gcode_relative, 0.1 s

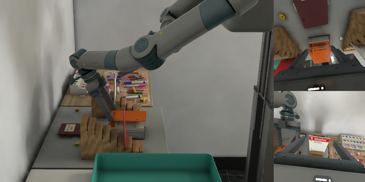R 525 -189 223, 88 0 -47, -1 -100 0, 128. L 562 5 93, -47 3 -88, -5 -100 0, 104. Base. Camera 477 1567 760, -1 -94 -34, -100 1 1

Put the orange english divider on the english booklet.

T1 G91 G1 X2.0 Y0.1 Z-0.9
T2 G91 G1 X1.1 Y-0.1 Z-1.8 A0.0 B0.0 C0.0 S95.8
